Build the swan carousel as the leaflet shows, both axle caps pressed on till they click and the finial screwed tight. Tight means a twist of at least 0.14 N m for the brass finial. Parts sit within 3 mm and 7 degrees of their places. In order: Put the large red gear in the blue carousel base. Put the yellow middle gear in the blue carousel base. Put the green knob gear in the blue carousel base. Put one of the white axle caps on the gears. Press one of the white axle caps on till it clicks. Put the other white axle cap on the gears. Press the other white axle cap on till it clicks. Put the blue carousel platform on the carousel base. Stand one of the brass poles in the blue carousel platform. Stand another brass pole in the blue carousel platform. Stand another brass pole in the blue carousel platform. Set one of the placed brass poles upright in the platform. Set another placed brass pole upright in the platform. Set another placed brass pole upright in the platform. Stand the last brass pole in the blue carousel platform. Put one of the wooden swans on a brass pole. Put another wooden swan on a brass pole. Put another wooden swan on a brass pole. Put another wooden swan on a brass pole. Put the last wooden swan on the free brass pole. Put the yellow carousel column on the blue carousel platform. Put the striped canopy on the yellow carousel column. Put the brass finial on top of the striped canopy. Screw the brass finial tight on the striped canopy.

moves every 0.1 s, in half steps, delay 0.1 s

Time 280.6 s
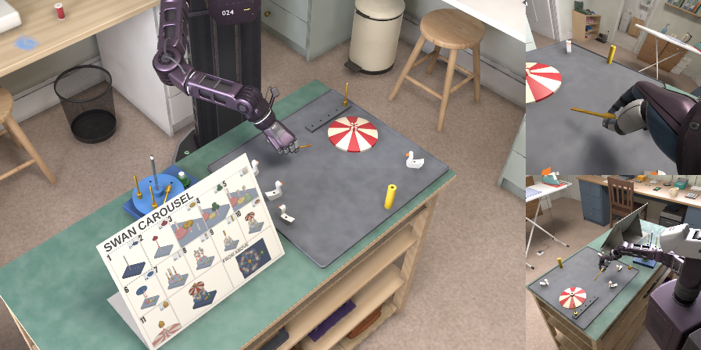C547 R521832579528593525566500425003t513529605i513551605m506538553r491536547l482535543e433791620

R513522504
hold
hold
hold
R501506504
R501516504
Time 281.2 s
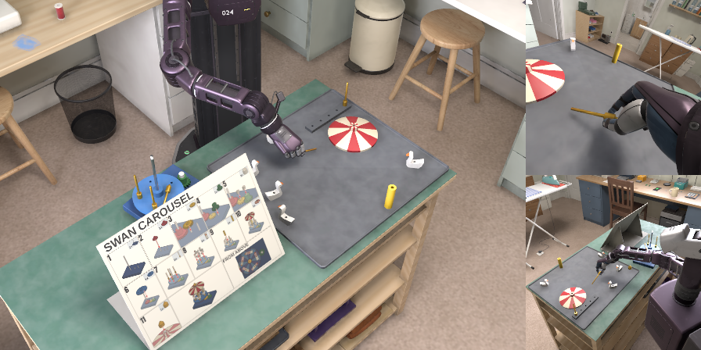C547 R523836579528593525567500425003t513529605i513551605m506538553r491536547l482535543e438793620

R496528499
R493538495t500509497i501491497
R493540495
R495534497
R498522500t501509497
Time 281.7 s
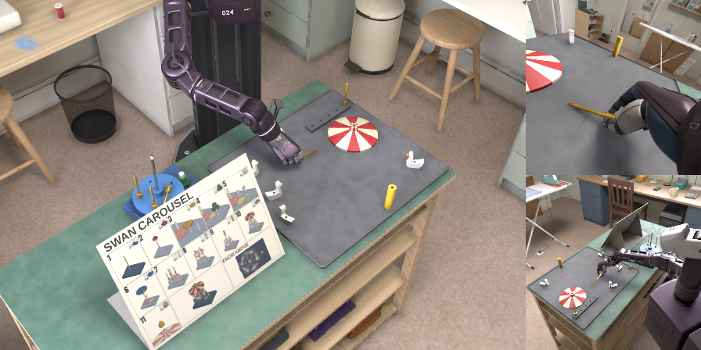C547 R522843578528593525567500425003t513529604i513551605m506538553r491536547l482535543e439796622

hold
hold
R500498502t501507498i501493498
R500496502t500502499i500498499
Rt500499500i500501500
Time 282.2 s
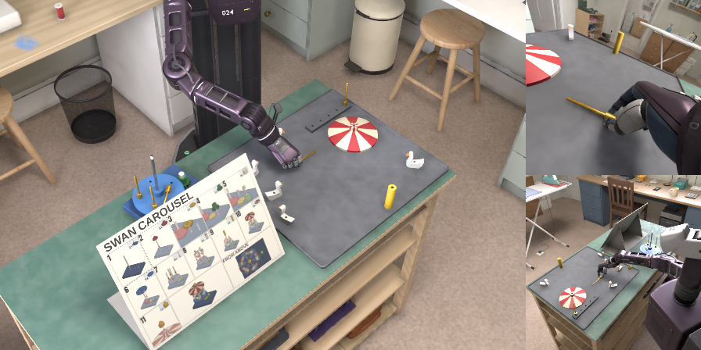C547 R522846578528593525567500425003t513529604i513551605m506538553r491536547l482535543e439797622

Rt500497500i500503500
Rt500495500i500505500
Rt500493500i500506500m500498503r500500503l500499503
Ri500503500m500500505r500499503
Rt500497500m499500505r500498506l501498505
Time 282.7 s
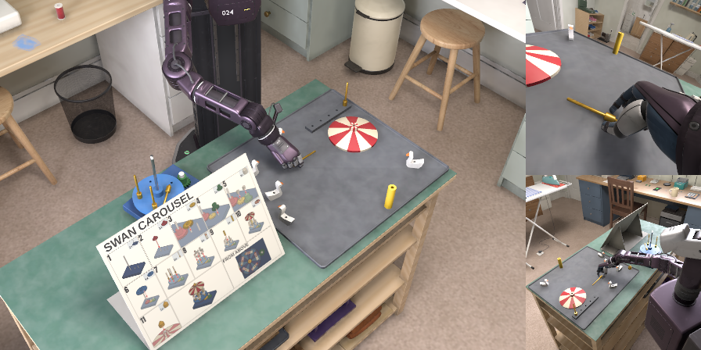C547 R522845578528593525567500425012t513523604i513557605m506537555r491536548l482534544e439797622

R500492500m499500505r500499503l500500503
R495478497m500500502r500500503l500500503
R493462493m500500502r500500502
R491448494m500500502
R493434495r500500502l501500501
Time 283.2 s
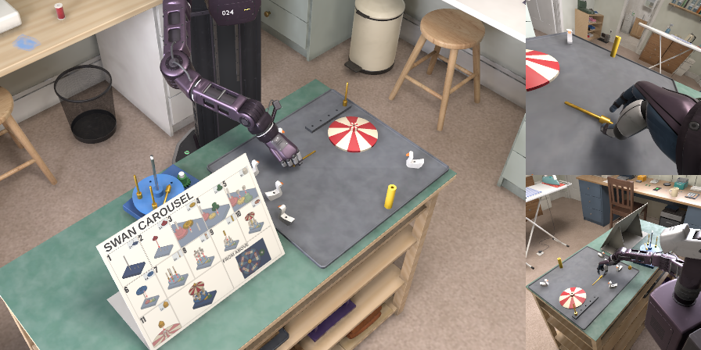C547 R521840577528593525567500425014t513521604i513558605m505537560r491534554l481534549e438795621

R493418495
R496416499m500500501r500500501
R498422498l500499501
R498442500m500500501
R500468502
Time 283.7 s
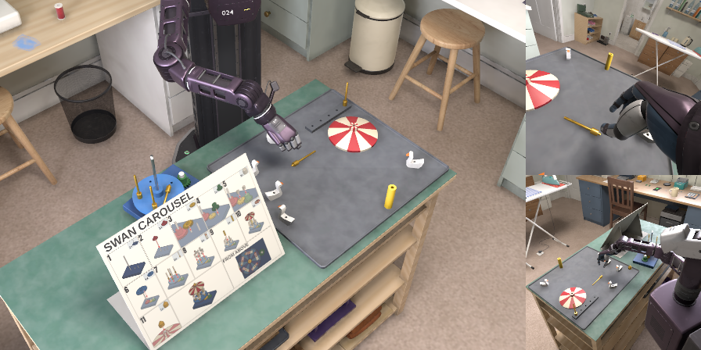C547 R519822576528593525566500425014t513521604i513558605m505537562r491534555l482533550e434786618

hold
hold
hold
B503498495
B511493481
B521486466
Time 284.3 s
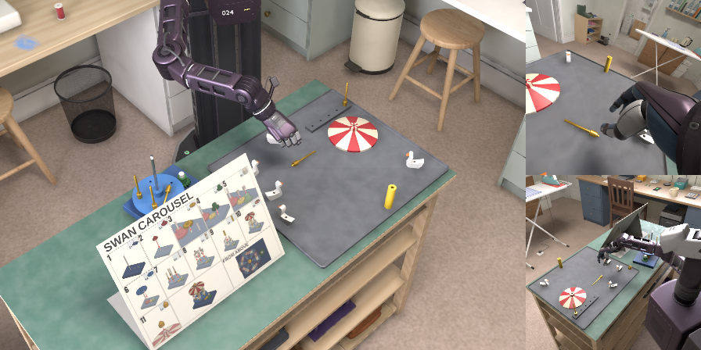C547 R518819575528593525566500425014t513521604i513558605m505537562r491534555l482533550e434784618

B525483460
B521486466
B511493483
hold
hold
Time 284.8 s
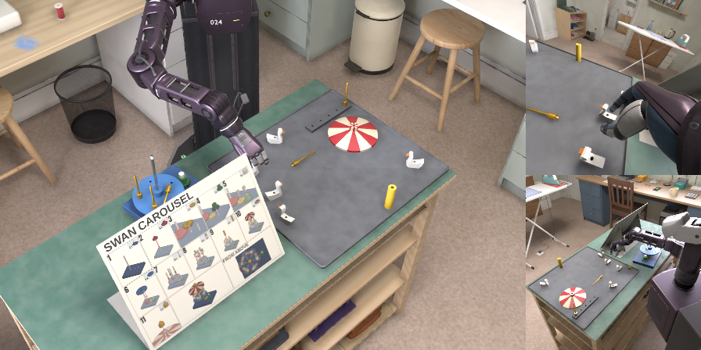C547 R497820558531592522557500418014t513521604i513558605m505537562r491534555l482533550e418784611

hold
hold
hold
hold
hold
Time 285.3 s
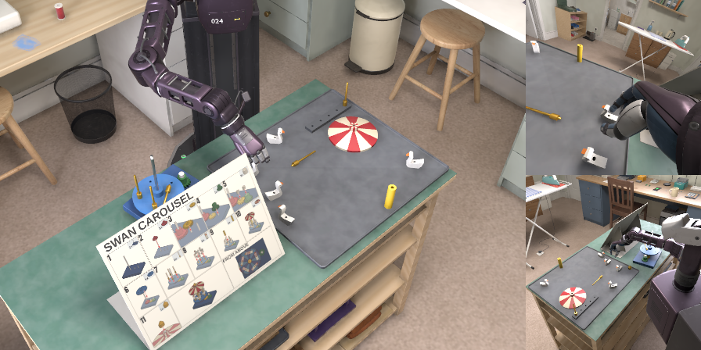C547 R498820559531593522558500418014t513521604i513558605m505537562r491534555l482533550e419784611

R482494491500504500500
R459488475500508500500
R435478459502514498500
R422470452502520498500
R417464449501526496500
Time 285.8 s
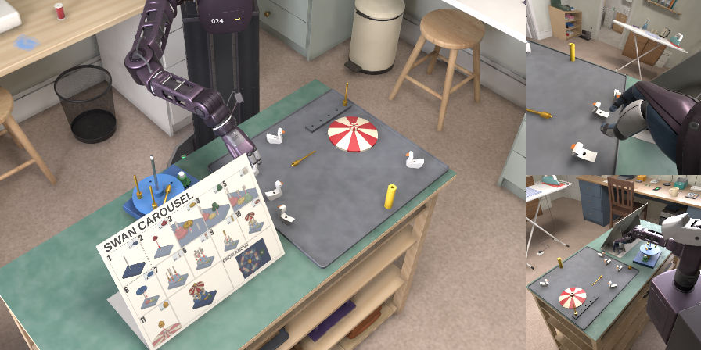C547 R491818555532592520553500415014t513521604i513558605m505537562r491534555l482533550e415783611

R415460447501530496500
R417460449501532496500
R415460451501534496500
R414460453501536496500
R412460456501536494500
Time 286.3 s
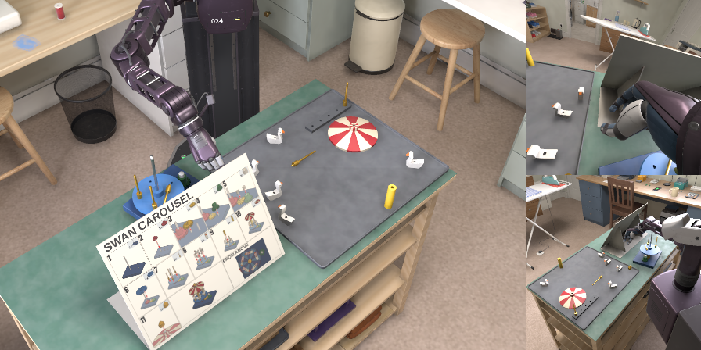C547 R470808541540591512530500405014t513521604i513558605m505537562r491534555l482533550e406778613

R410460456501536494500
R410460456501536494500
R411464460499534496500
R409466462499534496500
R404472465499532496500
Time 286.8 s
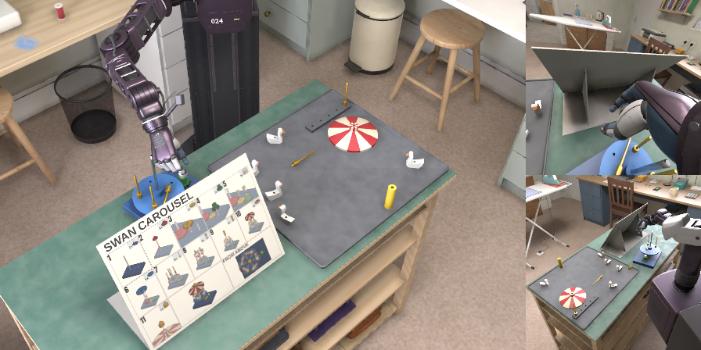C547 R447799529547588500500500400014t513521604i513558605m505537562r491534555l482533550e401773614

R407482469499528496500
R424510484498522498500
R449538498498516498500
R478550504
R501542504500504500500
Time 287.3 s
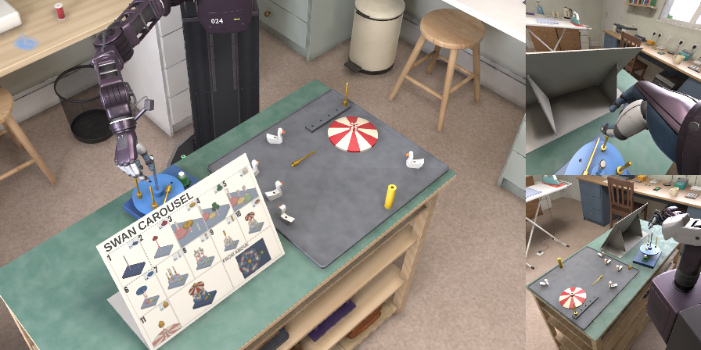C547 R427799523549587489478500402014t513521604i513558605m505537562r491534555l482533550e396772616

R509524502
R507508503
hold
hold
hold
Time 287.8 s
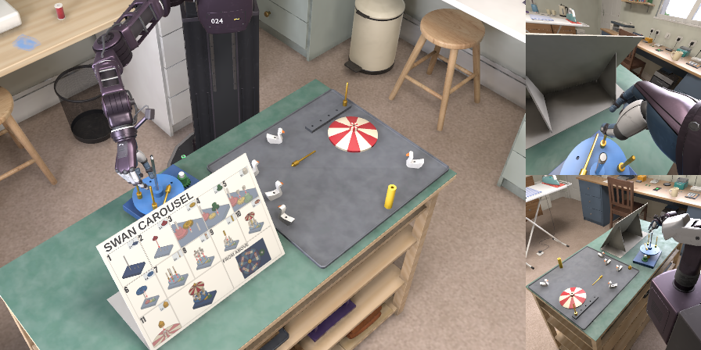C547 R427805523548587488477500403014t513521604i513558605m505537562r491534555l482533550e395775616

hold
hold
R503496504
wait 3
R499480504t500499500i500501500
R499458504500498502500
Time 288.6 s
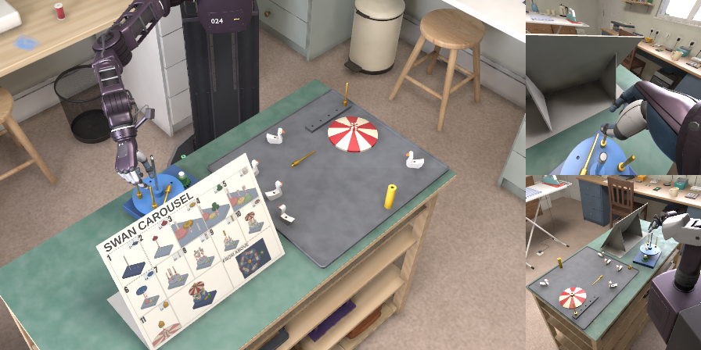C547 R427804523548587488477500403014t513521604i513558605m505537562r491534555l482533550e395775616

R525434512501492508500
R559426519503486516500
R589436530502482522500
R603454537503480526500
R609474546503478528500
